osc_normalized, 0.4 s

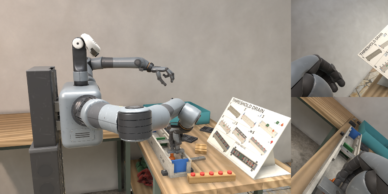R 447 -160 102, 0 3 -100, 3 100 3, 17, tips 16 29 123, 25 63 124, 6 63 124, -13 42 57. L 587 336 328, 44 -22 -87, -78 38 -49, 31, tips 17 -23 124, 26 -71 125, 6 -71 124, -13 -40 67. Base. Camera 56 -1111 565, 25 94 -21, 97 -25 0

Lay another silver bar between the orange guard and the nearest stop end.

[-0.001, -0.005, -0.039, -0.077, -0.011, 0.051, 0.96, 0.000, 0.000, 0.000, 0.000, 0.000, 0.000, 0.000, 0.000, 0.000, 0.000, 0.000, 0.000, 0.000, 0.000, 0.000, 0.000, 0.000, 0.000, 0.35, 0.000, 0.000, 0.000, 0.000, 0.000, 0.000, 0.000, 0.000, 0.000, 0.000, 0.000, 0.000, 0.000, 0.000, 0.000]
